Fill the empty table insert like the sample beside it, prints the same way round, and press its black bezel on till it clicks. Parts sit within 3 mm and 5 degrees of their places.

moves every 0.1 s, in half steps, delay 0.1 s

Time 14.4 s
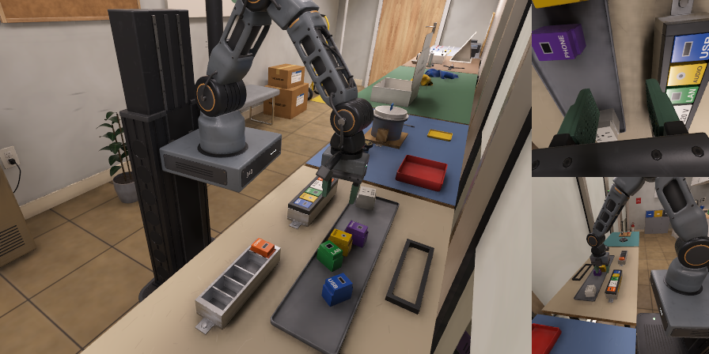C529 R553603414500600499410500544054e505493451

R587500569501494498500
R568500553
R544502534
R522506515
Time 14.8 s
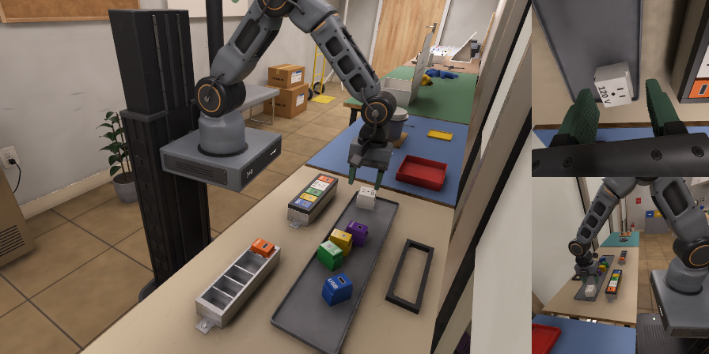C529 R570603427500600499409500541054e512496455

R507510503
hold
hold
hold
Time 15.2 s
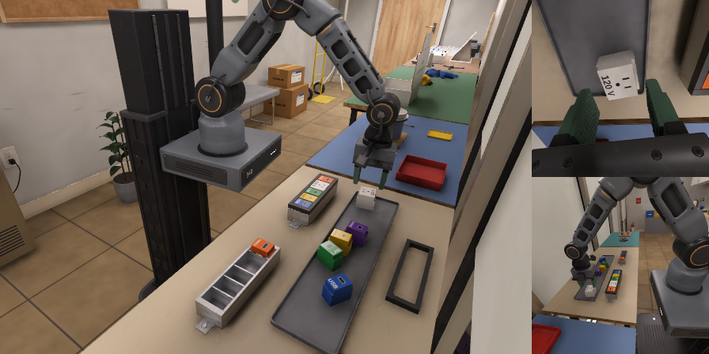C529 R571604428500600500409501541054e513497455

R501506498500496500500
R502516496500492500500
R502526496500494500500
R501530498500496500479
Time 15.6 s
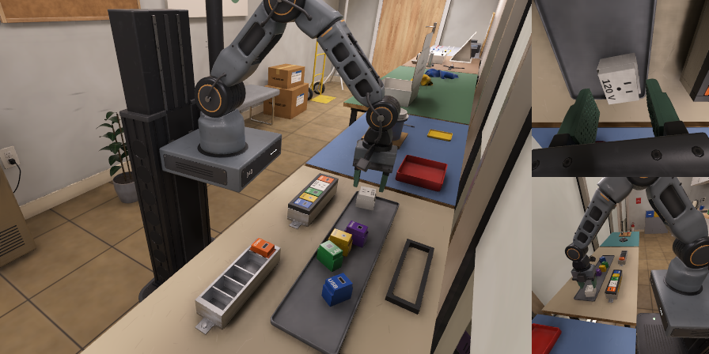C529 R571607428500600500407500538054e515499454

R500526500
R500518500
R498510499
hold
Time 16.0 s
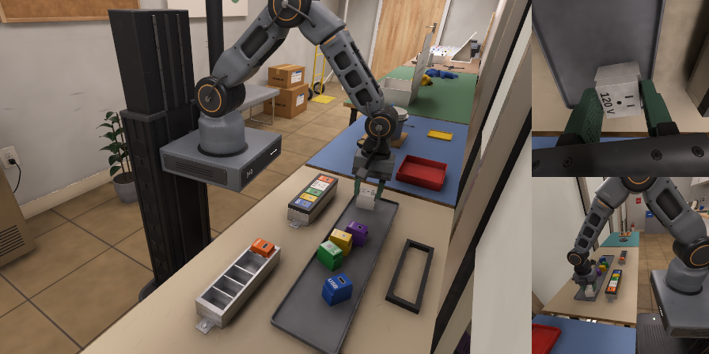C529 R571612428500600500407500537039e517500453

R500500500
hold
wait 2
R500488500
R500472500
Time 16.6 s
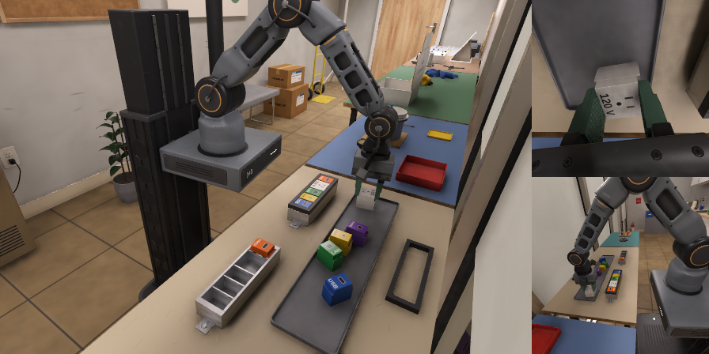C529 R571611428500600500407500537039e516500453

R496450498500498500500
R492438494502492501500
R474446479500472500500
R454464461500448500500
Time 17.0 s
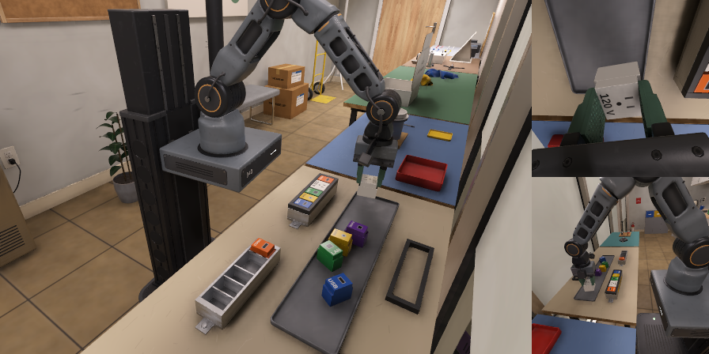C529 R569599426501600500404501527039e510495455

R432484442499424502500
R418496429499408502500
R413500427499402502500
R413500427497402501500
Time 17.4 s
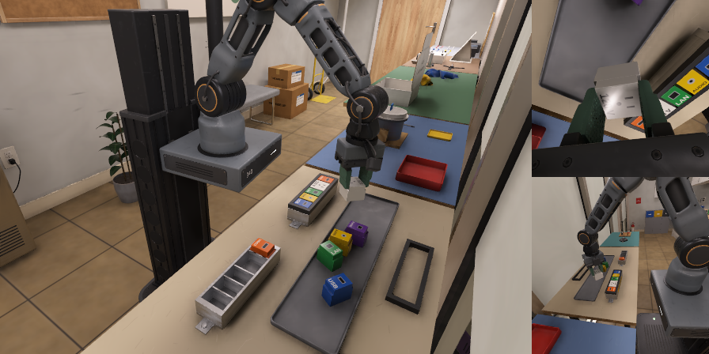C529 R552597411500600501407500462039e501491451

R413500427498402499500
R414500425499400502500
R412500424497400501500
R411502426497400501500
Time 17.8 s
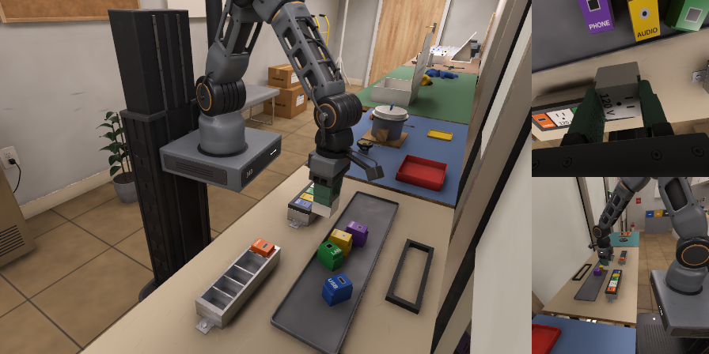C529 R533597394501600501458501409039e493491445

R411500426499400502500
R414500425499400502500
R414500425497400501500
R413500427497402501500
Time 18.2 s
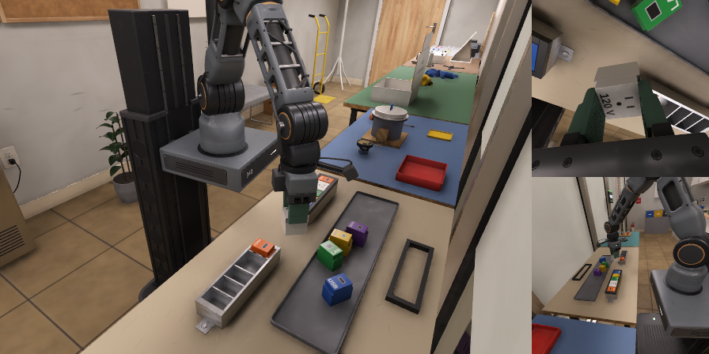C529 R513597378500600501533500406039e486492438

R418500429499406502500
R426502435499416502500
R448506454497440501500
R470512475497466501500
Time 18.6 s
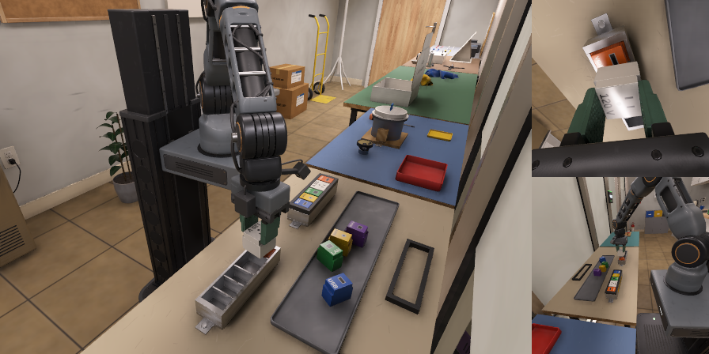C529 R498598365500600500581500441039e481496430

R487520490499484502500
R497524497
R503516499
hold
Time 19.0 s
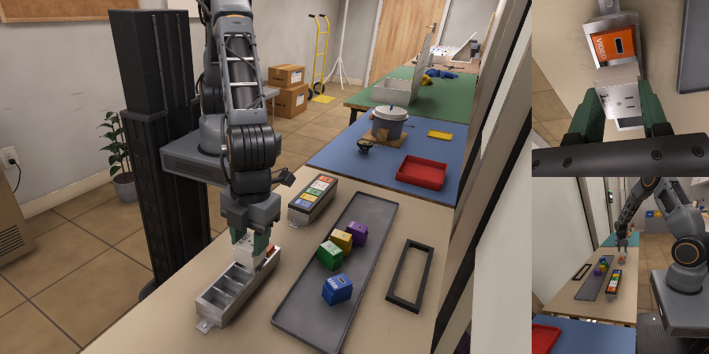C529 R496602363499600500585501447039e481498428

hold
R500500500
hold
R501502503
R505504504
R503506503
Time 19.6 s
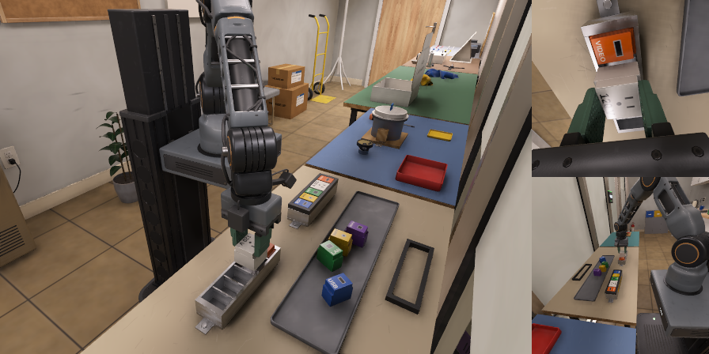C529 R497602364499600500585500447039e481498428

R501508503
R500510500
R500512500
R500512500
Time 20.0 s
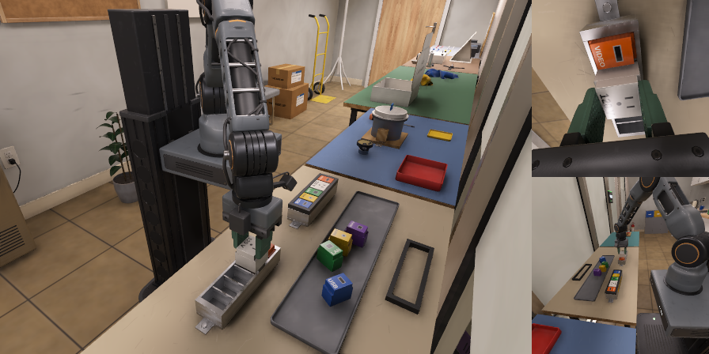C529 R497605364499600500585501447039e481499427

R500510500
R500510500
R500510500
R500510500
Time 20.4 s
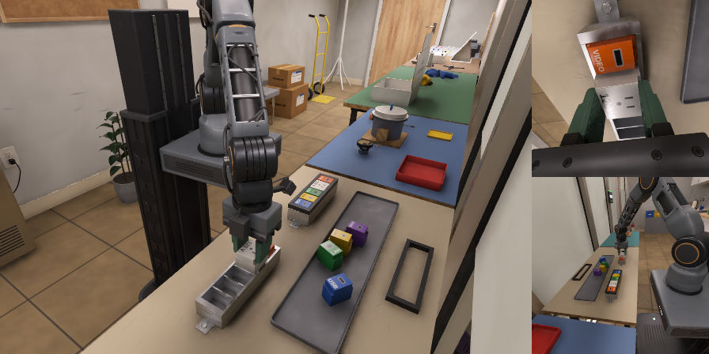C529 R497607364499600500585501447039e482500426

R500510500
R500510500
R500510500
R500510500
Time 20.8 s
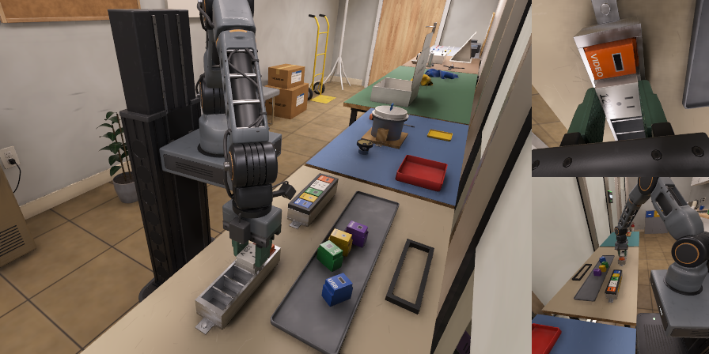C529 R497610364499600500585500447039e482501424

R500510500
R500508500
R500504500500500500510
R500502500500500500509
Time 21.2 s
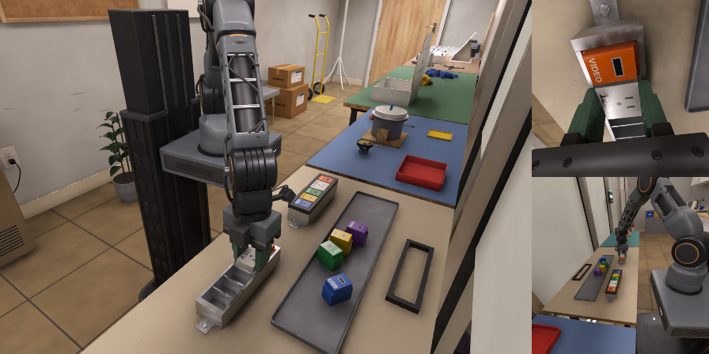C529 R497611364499600500585500447039e482502424

hold
hold
hold
hold
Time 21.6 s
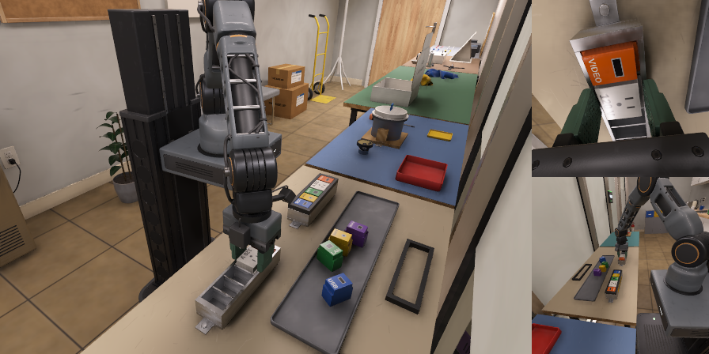C529 R497611364499600500585501447048e482502423

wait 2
R500488500500500500506
R502476501
R512466503500504500500
R528460506500508500500
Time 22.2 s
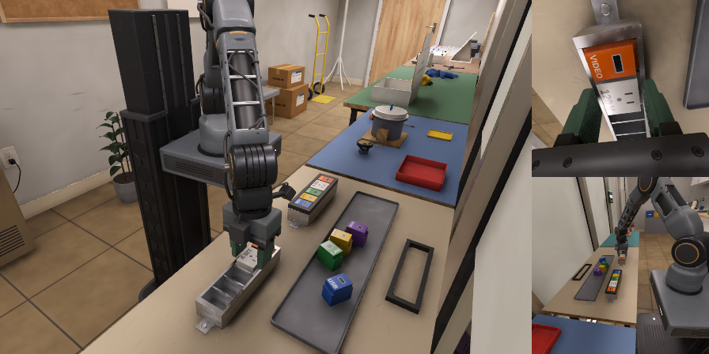C529 R497608364499600500584500447048e482500426

R554470512501514498500
R580486517501522498500
R598498521500528500500
R605500524500530500500
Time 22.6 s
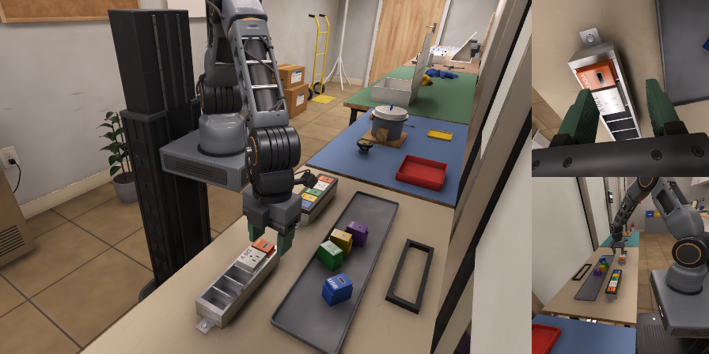C529 R511603367500600500576500435054e489499429

R604500524500528500500
R595500519501526498500
R568500516501518498500
R540500510500510500500
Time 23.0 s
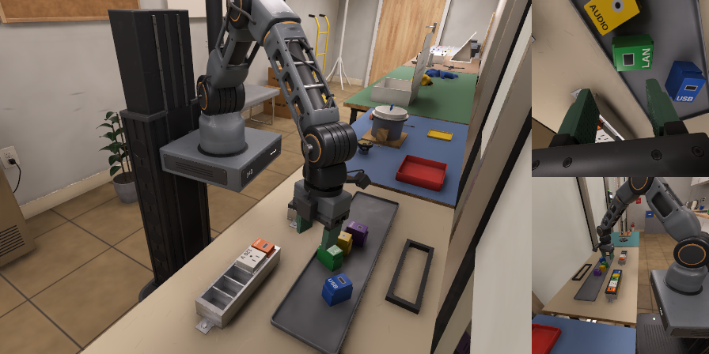C529 R533603372500600500562500421054e498501430

R518506504500506500500
R504510500
R500506500
R500502500
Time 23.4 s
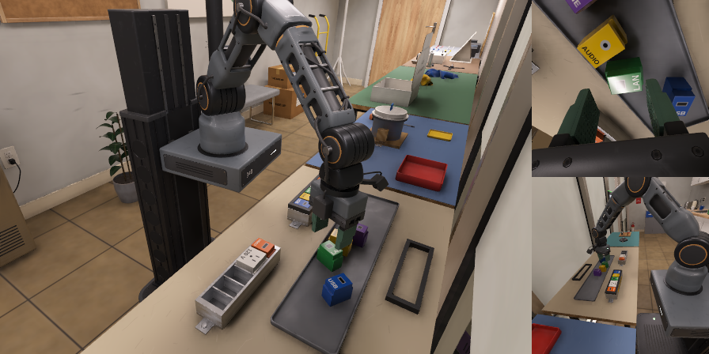C529 R536604373499600500559500419054e499502430

hold
hold
R505506498500502500500
R510514498500504500500
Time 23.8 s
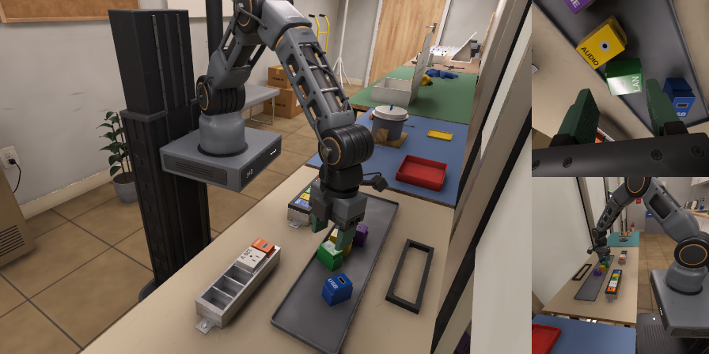C529 R537605373499600500558500419054e500503430

R508526497
R504532500500502500479
R503528499
R500518500
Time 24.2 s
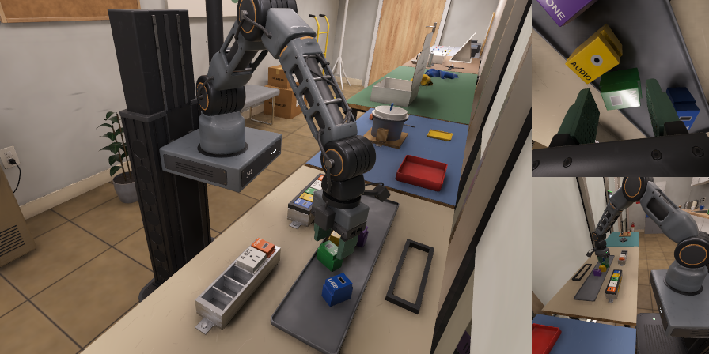C529 R538611373499600500557500418054e502506427

R500508500
hold
hold
hold
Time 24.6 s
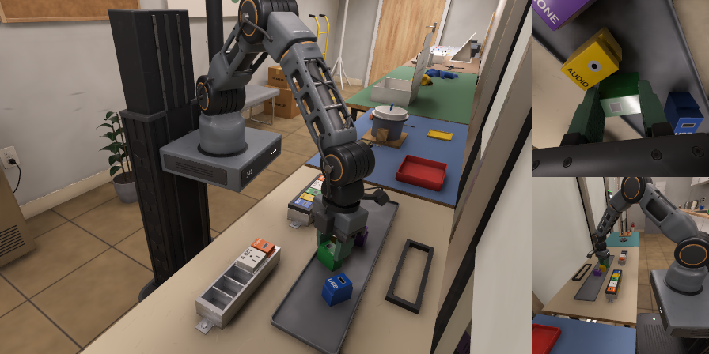C529 R538612373499600500557500418039e502507427

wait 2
R500488500
R500474500
R497454501
R496440500500506500500
